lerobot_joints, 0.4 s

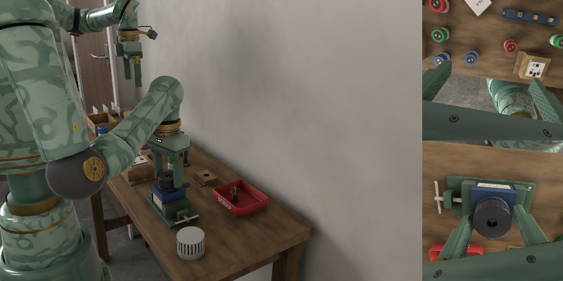R joints 7 22 -34 116 150 137 -33, 304 -165 88, -1 0 -100, -38 93 0, 58. L joints 56 52 -64 131 115 -126 117, 333 208 255, 1 0 -100, 0 -100 0, 110. Torso joints 451. Camera 47 -898 510, 42 82 -39, 89 -46 0
{"right_j1.pos": 7.5, "right_j2.pos": 21.9, "right_j3.pos": -33.9, "right_j4.pos": 116.4, "right_j5.pos": 150.2, "right_j6.pos": 137.0, "right_j7.pos": -32.7, "right_grip.pos": 53, "left_j1.pos": 56.5, "left_j2.pos": 51.6, "left_j3.pos": -63.7, "left_j4.pos": 130.8, "left_j5.pos": 115.3, "left_j6.pos": -126.3, "left_j7.pos": 116.7, "left_grip.pos": 100, "t1.pos": 451.4}

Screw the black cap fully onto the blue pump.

{"right_j1.pos": 7.7, "right_j2.pos": 22.6, "right_j3.pos": -34.2, "right_j4.pos": 117.0, "right_j5.pos": 151.2, "right_j6.pos": 136.7, "right_j7.pos": -80.5, "right_grip.pos": 53, "left_j1.pos": 56.7, "left_j2.pos": 51.6, "left_j3.pos": -63.7, "left_j4.pos": 130.9, "left_j5.pos": 115.5, "left_j6.pos": -126.4, "left_j7.pos": 116.9, "left_grip.pos": 100, "t1.pos": 450.3}
